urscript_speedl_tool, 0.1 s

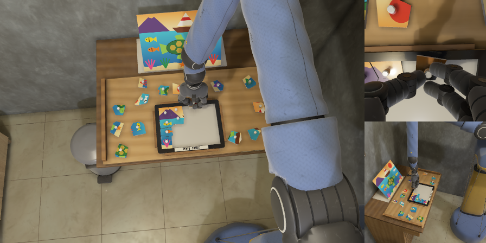R 40 1269 559, 0 100 0, 100 0 1, 0, tips 0 -10 177, 15 15 179, -15 8 177. Base. Camera 1348, 0 94 35, 100 0 0

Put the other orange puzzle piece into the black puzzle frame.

speedl(in_tool([-0.046, -0.057, 0.036, 0.07, 0.05, -0.36]), a=5)
rq_move(255)
set_thumb([0.000, 0.000, 0.000])
set_index([0.000, 0.000, 0.000])
set_middle([0.000, 0.000, 0.000])
set_base([0.000, 0.000, 0.00])
